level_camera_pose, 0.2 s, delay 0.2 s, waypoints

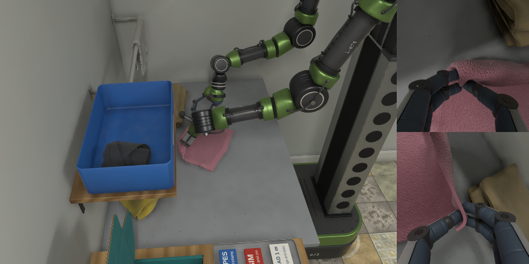R -38 937 1115, -68 70 -21, -71 -56 44, 0, tips 0 -6 141, 12 7 144, -12 6 144. L -74 936 952, -44 87 21, 43 0 90, 0, tips 0 7 142, 12 -10 145, -12 -8 145. Base. Camera 1001, -2 68 73, 100 3 0
R490734529432570479429444544000t500500500i500500500m500500500 L481734488456587521543500590000t500500500i500500500m500500500 B500500500

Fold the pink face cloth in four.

R497735526432570478429445544000t500515492i500490495m500488494 L485735487460590519543500590000t500485492i500515493m500513494 B500501500
